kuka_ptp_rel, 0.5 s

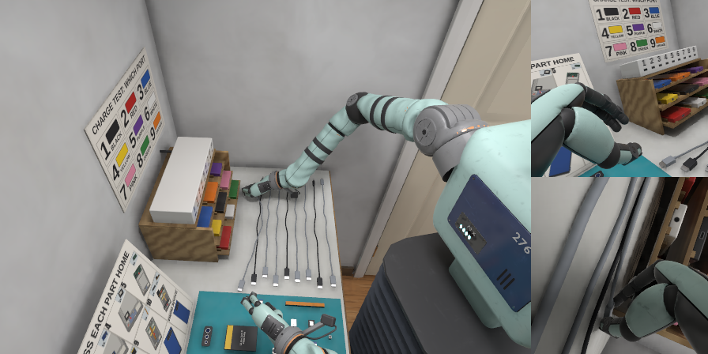R joints 9 71 -55 82 124 40 -120, 407 -573 9, 38 -73 -57, 89 46 0, 9, tips 12 24 105, 13 54 106, 5 37 63. L joints 44 28 -66 92 12 -14 80, 449 -99 142, 3 -72 -69, -78 42 -47, 26, tips 13 -20 104, 18 -58 105, 4 -58 105. Torso joints 321. Base. Camera 505 225 875, -14 -69 -71, -98 19 0

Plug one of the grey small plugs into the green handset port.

R: PTP_REL {A1 0.05, A2 -0.20, A3 -0.01, A4 -0.24, A5 -0.12, A6 -0.07, A7 0.08}
R: GRIP(0.0)
R: SET_thumb({thumb_x 0.1, thumb_y 1.8, thumb_z -0.4})
R: SET_index({index_x 0.4, index_y -3.5, index_z -0.4})
L: PTP_REL {A1 0.03, A2 -0.05, A3 -0.02, A4 -0.04, A5 0.01, A6 -0.02, A7 0.01}
L: GRIP(26.1)
